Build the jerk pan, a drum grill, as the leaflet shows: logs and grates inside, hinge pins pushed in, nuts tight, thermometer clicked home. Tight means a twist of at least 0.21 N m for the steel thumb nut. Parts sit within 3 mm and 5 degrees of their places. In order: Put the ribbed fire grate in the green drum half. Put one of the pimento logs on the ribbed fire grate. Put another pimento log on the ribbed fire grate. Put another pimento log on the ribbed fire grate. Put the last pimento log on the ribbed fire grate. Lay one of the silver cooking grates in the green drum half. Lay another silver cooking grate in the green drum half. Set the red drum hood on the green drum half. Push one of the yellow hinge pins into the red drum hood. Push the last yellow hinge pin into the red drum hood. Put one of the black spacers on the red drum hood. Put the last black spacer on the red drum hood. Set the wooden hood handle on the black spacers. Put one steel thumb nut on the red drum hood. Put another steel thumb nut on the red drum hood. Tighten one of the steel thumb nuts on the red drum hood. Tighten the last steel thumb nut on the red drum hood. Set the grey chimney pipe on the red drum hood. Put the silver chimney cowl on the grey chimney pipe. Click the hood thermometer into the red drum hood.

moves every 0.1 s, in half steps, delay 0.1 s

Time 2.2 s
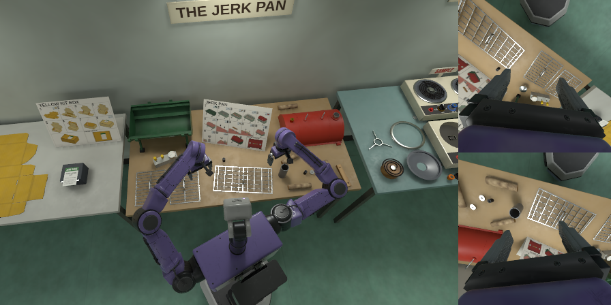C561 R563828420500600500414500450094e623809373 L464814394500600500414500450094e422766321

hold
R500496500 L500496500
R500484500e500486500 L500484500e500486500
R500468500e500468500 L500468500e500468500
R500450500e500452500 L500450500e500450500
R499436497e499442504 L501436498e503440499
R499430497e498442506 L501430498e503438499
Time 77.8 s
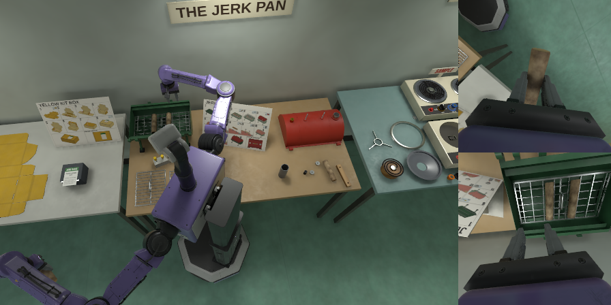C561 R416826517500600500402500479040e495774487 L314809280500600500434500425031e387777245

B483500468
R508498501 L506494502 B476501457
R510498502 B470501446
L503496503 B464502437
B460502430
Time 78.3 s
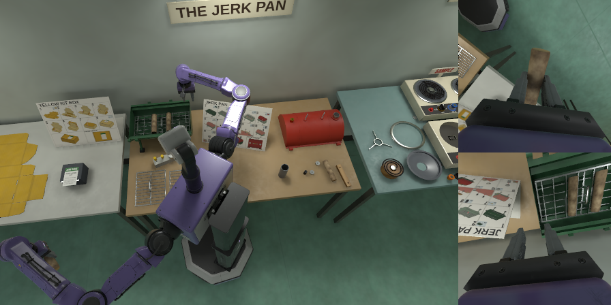C561 R449826518500600500400500493040e528774475 L315809298500600500424500435031e382777255

R503498497 B456503423
L503498499 B455503419
L502498501 B454503416
B455503418
R500500500 B457503421
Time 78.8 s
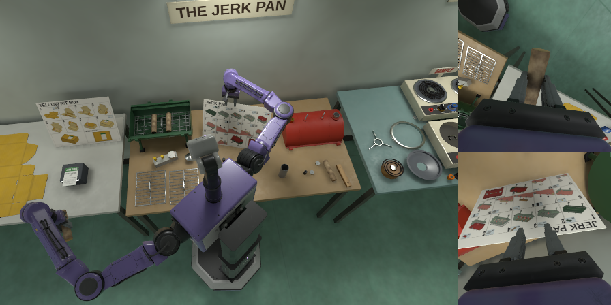C561 R514826506500600500402500521040e579775443 L325809331500600500409500458031e377777271

B460503426
B464503435
L499502497 B469502445
R496500500 B475501457
L496502499 B482501469
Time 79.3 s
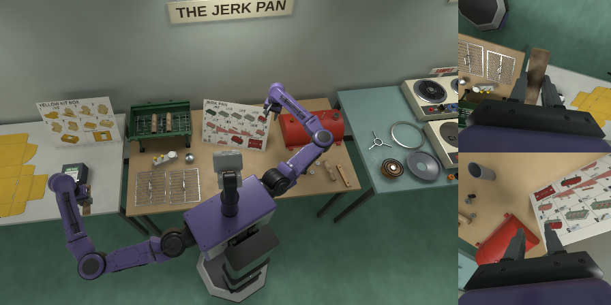C561 R565826482500600500410500543040e611775409 L340809356500600500402500480031e376777285

R493500501 B490501480
R494500504 L494502500 B498501489
R494502504 L496502500 B506501488
R496502505 B515500475
R499502502 L500500504 B524500458
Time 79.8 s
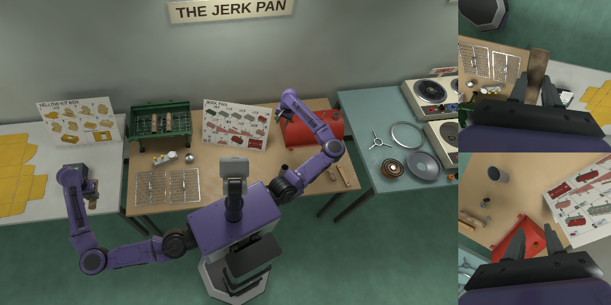C561 R574826477500600500412500548040e615774403 L343809362500600500401500486031e375777291

R503502503 B532499444
B539498433
R505504504 B544497423
R504502501 L502500505 B548496418
B551496415
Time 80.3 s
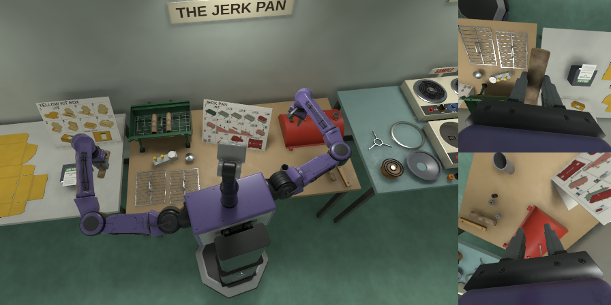C561 R598826477500600500423500564040e624775396 L349809412500600500400500506031e366777339

B552496414
B550496417
L502498501 B547496421
B543496429
B537497439
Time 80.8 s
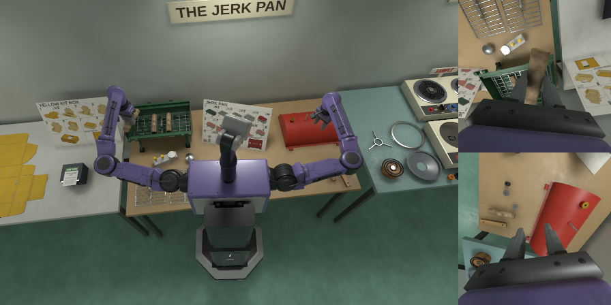C561 R631826470500600500444500583040e634775385 L373809476500600499406500533031e369777401

L500496496 B530498453
R499498497 B522498467
R496496499 L497498492 B513499481
L494498493
R496496499 L495498491
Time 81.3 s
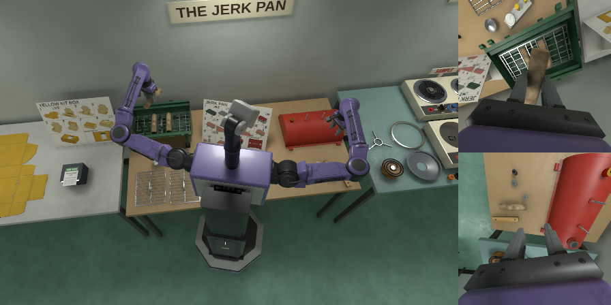C561 R646827464500600500456500590040e636774380 L391809504500600499411500545031e375777424

hold
hold
R501502503
hold
hold
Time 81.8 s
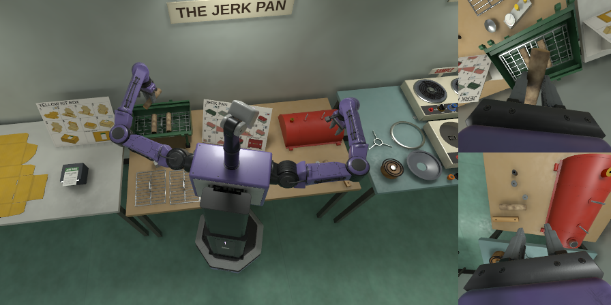C561 R645826464500600500455500589040e636774380 L390809503500600500411500545031e375777424

L499498497
hold
hold
hold
R515506500500494500500 L487512499500494500500 B500500500
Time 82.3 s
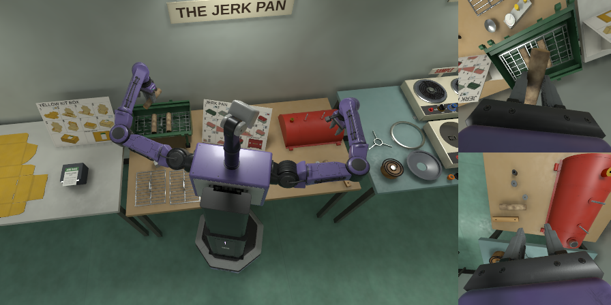C561 R645826464500600500455500589040e636774380 L390809503500600500411500545031e375777424

R534514501500486500506 L470526499500488500500
R562524501500474500500 L441552496500476500500
R583534503500464500500 L422572496500466500500
R602544504500456500500 L405590496500460500500
R611550504500452500500 L398598498502456501500
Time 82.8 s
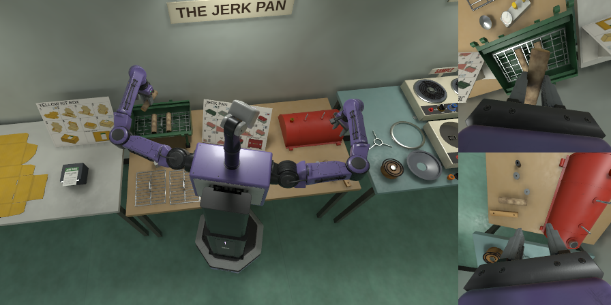C561 R654830464500600500443500582046e636773383 L381817502500600499406501533031e374780421

R615552499501450498500 L396602495502454501500
R613556494501450498500 L398606496501452503500
R606562484501450498500 L409608496501454503500
R590570474501450498500 L423606497501456503500
R560576459501448498500 L447592498502466501500
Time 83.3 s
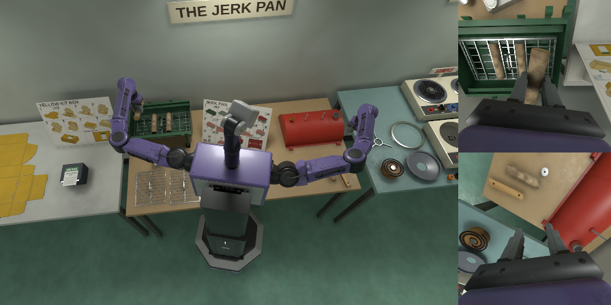C561 R676841463499600500419500559046e635773392 L362838502500600499400500502031e373783419

R526580441501448498500 L470572499502476501500
R489576426500448500500 L488552497
R460572417502450501500 L497538497500494500500
R437564416502450501500 L499524497
R422560421502450501500e491604371
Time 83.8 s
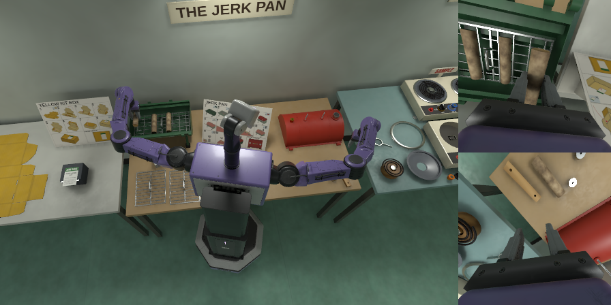C561 R678856450500600500404500527046e637784377 L356851502500600500401500488031e373784421

R418554426500450500500e478604388
R419554429498450499500e471584402
R427558434498450499500
R436566444500452500500
R456568461500458500500
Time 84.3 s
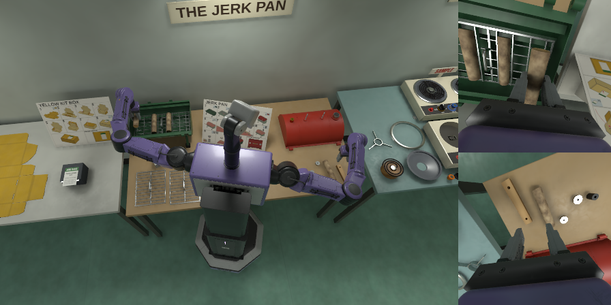C561 R662868436501600500400500492046e631801357 L356852502500600500401500488031e373784421

R473566476499468502500
R489558491499480502500
R497548497
R500530500
R501516498
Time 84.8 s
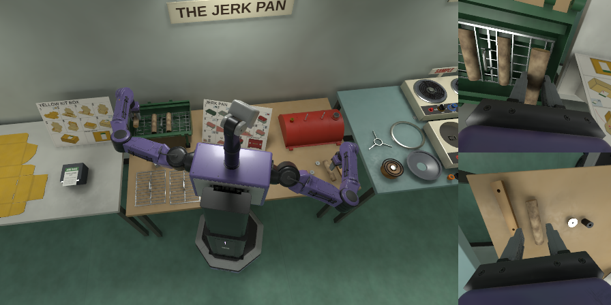C561 R657880432500600500403500474046e630804356 L356852502500600500401500488031e373784421

hold
hold
hold
hold
L502516501
L503534499
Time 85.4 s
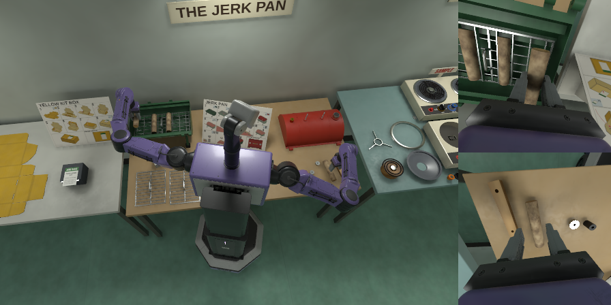C561 R657881432500600500403500474046e630804356 L356852502500600500401500488031e374784421

L503556499
L503570499
L501578498
L501578498
L500566500502500501500
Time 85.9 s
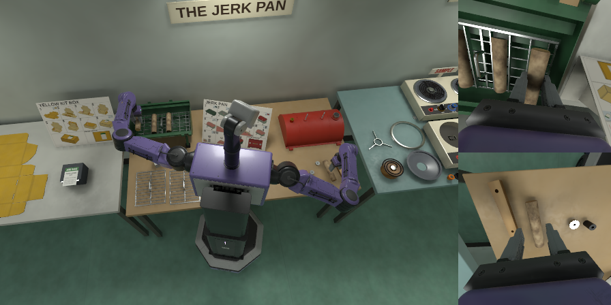C561 R657881432500600500403500474046e630804356 L357864501500600499401500488031e375785424

L500550500
L500536500
L500524500
L500516500
L501508498500500500510
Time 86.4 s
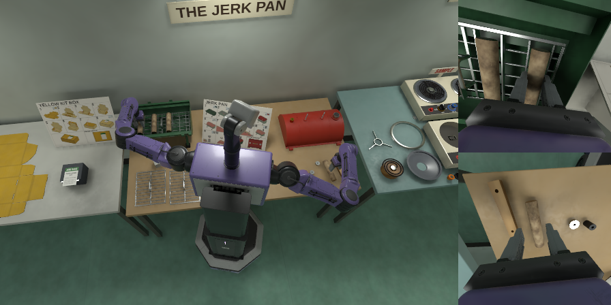C561 R657881432500600500403500474046e630804356 L357874502500600500401500488031e376786427

L500502500500500500509
hold
hold
L500500500
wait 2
R499514504e500504504
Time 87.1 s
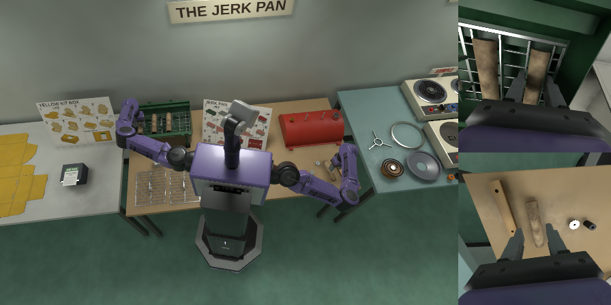C561 R657881432500600500403500474046e630804356 L357874502500600500401500488040e376786427

R497532507e503506514
R496554511
R497568514
R498570510
R500564506
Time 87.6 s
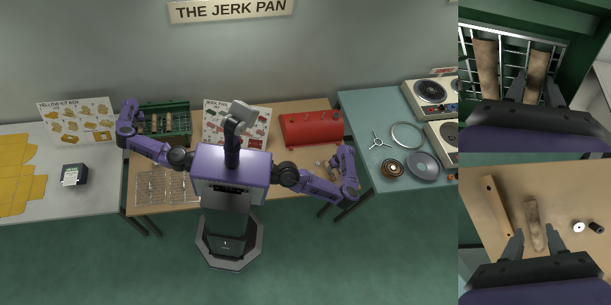C561 R657891434500600500403499474046e632803361 L357874502500600500401500488040e376786427

R499550502e503506520
R500538500
hold
R500512500
hold
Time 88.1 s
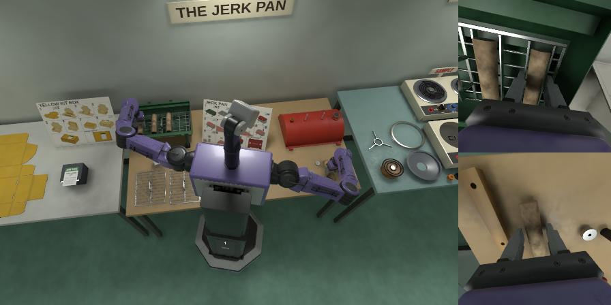C561 R657898434500600500403500474046e632804364 L357874502500600500401500488040e376786427

hold
hold
R500500500500500500460
R500500500500500500460
R500500500500500500469
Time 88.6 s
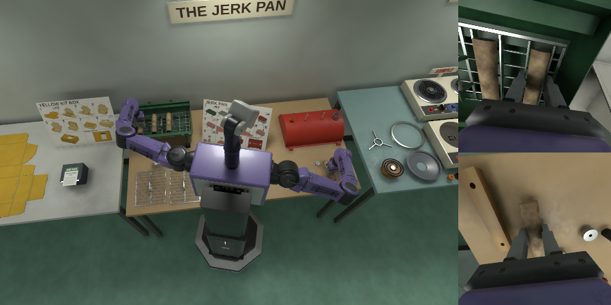C561 R657898434500600500403500474031e632804364 L357874502500600500401500488040e376786427

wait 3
R500482500 L500482500
R500460500 L500462500
R499426502e499482471 L506430500
R498396499e492494460 L513406499
R500374500e487504456 L534390501
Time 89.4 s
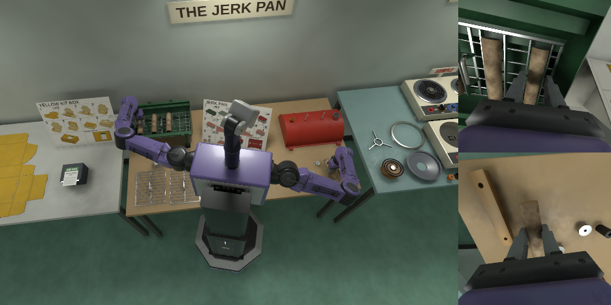C561 R656890435500600500403500474031e632802361 L357866502500600500401500488040e374785423

R503362499e488502461 L552384499
R503358499e492500473 L573386501
R503356499 L585392504
R501356498 L595396506
R500354500 L600402504
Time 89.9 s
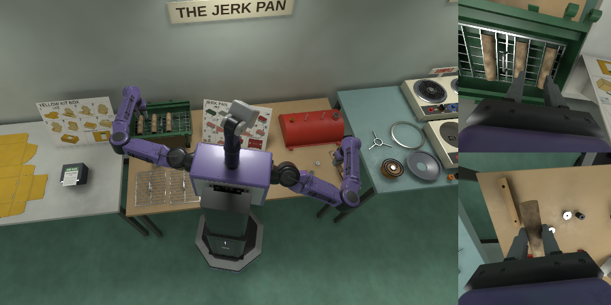C561 R657862434500600500403500474031e630802355 L371844502500600501401500488040e373783418

R500354500 L600408504
R500356500 L594418501
R500360500 L578434504
R499370502 L558452502
R499392502 L534472501
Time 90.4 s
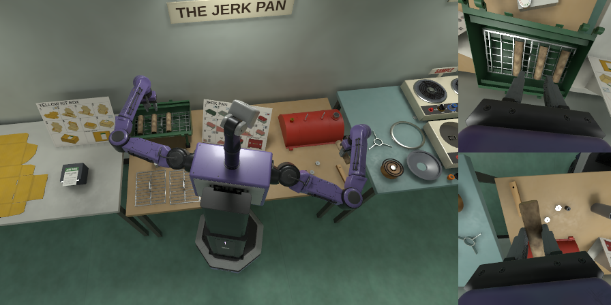C561 R657834434500600500403500474031e632796356 L388828502500600500401500488040e373781420

R499420502
R497452501 L504496500
hold
R500492500
hold
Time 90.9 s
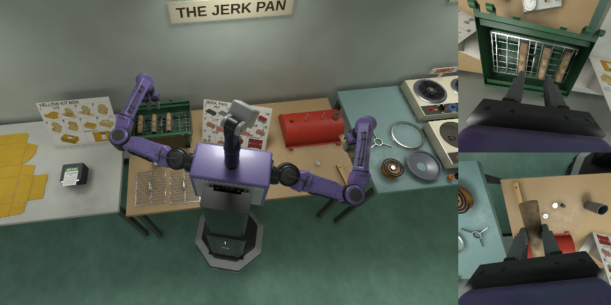C561 R657823434500600500403500474031e633793358 L390826502500600500401500488040e373780421

hold
L500500500
hold
B500500504
B499500512
B499500523
